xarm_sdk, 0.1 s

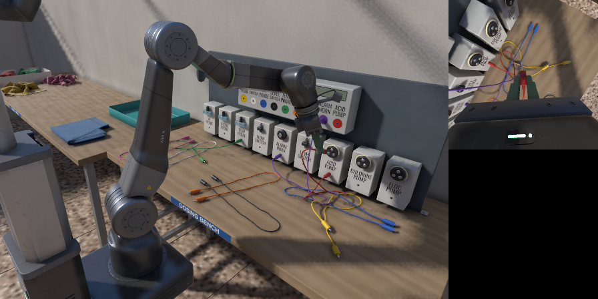R 566 -263 227, 25 -30 -92, -82 -58 -3, 13. Base. Camera -241 -637 615, 65 63 -43, 70 -71 1
arm.set_servo_cartesian([565.8, -263.4, 227.5, -178.0, -23.2, -55.5])
arm.set_gripper_position(104)
base.move(0.0, 0.0, 0.0)

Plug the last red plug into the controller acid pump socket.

arm.set_servo_cartesian([595.3, -250.2, 252.5, -177.4, -25.6, -37.3])
arm.set_gripper_position(0)
base.move(0.1, 0.0, 0.0)
